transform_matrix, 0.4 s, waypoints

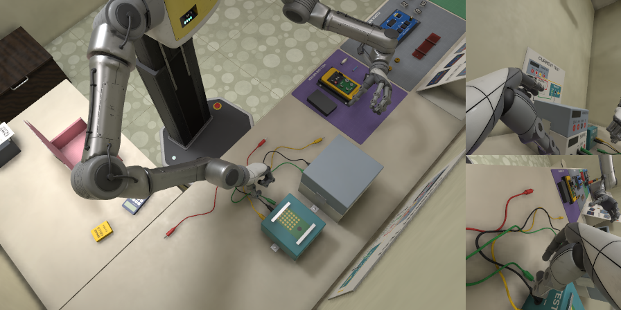R 532 -250 69, 46 -11 -88, 0 99 -12, 11, tips 17 32 122, 18 71 124, 7 47 80, -11 43 71. L 652 156 167, -10 -95 -30, -68 29 -67, 104, tips 9 10 133, 25 -112 135, 6 -113 135, -11 -113 131. Camera 758 -590 1234, -30 30 -91, 81 59 -7
right matrix: -0.889 -0.002 0.458 0.532 -0.057 0.993 -0.107 -0.250 -0.454 -0.121 -0.883 0.069; gripper: 0.011; thumb: 0.017 0.032 0.122; index: 0.018 0.071 0.124; middle: 0.007 0.047 0.080; ring: -0.011 0.043 0.071
left matrix: -0.724 -0.683 -0.100 0.652 -0.140 0.287 -0.948 0.156 0.675 -0.672 -0.304 0.167; gripper: 0.104; thumb: 0.009 0.010 0.133; index: 0.025 -0.112 0.135; middle: 0.006 -0.113 0.135; ring: -0.011 -0.113 0.131

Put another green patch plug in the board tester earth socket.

right matrix: -0.882 -0.155 0.446 0.518 -0.127 0.988 0.091 -0.269 -0.454 0.023 -0.890 0.065; thumb: 0.016 0.032 0.122; index: 0.018 0.070 0.124; ring: -0.011 0.043 0.070
left matrix: -0.722 -0.685 -0.098 0.652 -0.141 0.284 -0.948 0.156 0.678 -0.671 -0.301 0.167; middle: 0.007 -0.113 0.135
